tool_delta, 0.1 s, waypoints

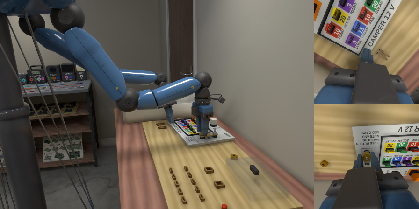R 181 430 1033, 0 100 0, -38 0 92, 26. L 55 453 1249, 21 93 -30, -82 0 -57, 0. Base. Camera 497, -1 28 96, 100 4 0

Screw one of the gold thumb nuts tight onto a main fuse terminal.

R499501502500500500509 L497500509500500499501 B500500500
